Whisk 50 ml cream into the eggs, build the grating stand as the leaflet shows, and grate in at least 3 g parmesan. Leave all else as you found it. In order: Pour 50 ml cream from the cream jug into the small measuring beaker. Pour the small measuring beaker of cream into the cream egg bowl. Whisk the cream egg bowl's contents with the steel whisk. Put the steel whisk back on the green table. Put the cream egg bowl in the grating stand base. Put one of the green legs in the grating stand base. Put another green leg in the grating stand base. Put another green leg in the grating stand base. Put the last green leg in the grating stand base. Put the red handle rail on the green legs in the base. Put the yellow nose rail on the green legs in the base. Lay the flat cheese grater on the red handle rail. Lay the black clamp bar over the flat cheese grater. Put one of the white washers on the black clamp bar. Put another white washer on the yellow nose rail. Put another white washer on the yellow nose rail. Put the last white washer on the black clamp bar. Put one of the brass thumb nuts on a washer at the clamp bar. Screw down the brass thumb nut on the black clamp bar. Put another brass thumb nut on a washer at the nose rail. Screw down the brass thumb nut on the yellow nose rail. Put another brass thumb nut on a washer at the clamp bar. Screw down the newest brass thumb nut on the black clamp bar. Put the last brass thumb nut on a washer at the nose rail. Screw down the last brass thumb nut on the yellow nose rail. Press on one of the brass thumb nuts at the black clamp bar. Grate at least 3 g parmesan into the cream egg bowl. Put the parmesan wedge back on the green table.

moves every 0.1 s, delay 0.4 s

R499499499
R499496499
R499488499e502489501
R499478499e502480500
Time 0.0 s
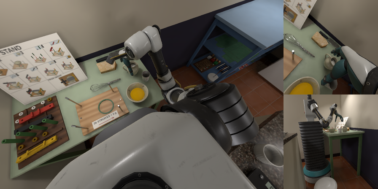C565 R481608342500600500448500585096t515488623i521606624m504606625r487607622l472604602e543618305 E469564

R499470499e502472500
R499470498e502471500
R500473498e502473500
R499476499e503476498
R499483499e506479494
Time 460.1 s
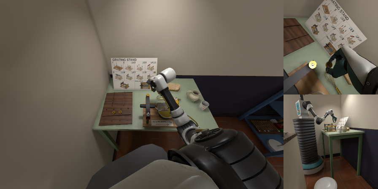C549 R522630377498600500462499593010t515529624i515563625m507545562r490543556l478541551e561623293 E474549

R501499499t502511498
hold
hold
hold
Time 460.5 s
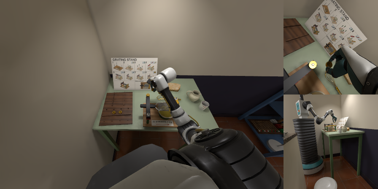C549 R522630377498600500462500593010t515529624i515563625m507545562r490543556l478541551e562623293 E474549

R499498500 B499501498
B494505488
R499498499 B485511472
B476518454
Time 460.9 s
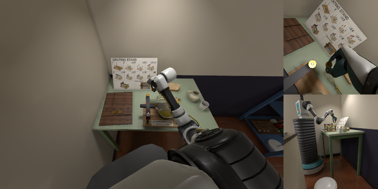C549 R523630377498600500462500593011t516528624i515563625m507545562r490543556l478541551e562623293 E474549

B469524440
B465527432
B464528431
B466527433
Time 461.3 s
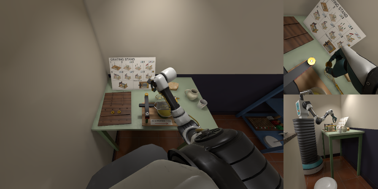C549 R523631376498600499462500593010t516528624i515563625m507545562r490543556l478541551e563623287 E474549

B471524441
B479517456
B488509475
hold
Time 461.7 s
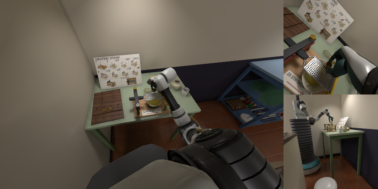C549 R522629377498600500462499593011t516528624i515563625m507545562r490543556l478541551e561623294 E474549

hold
hold
hold
hold
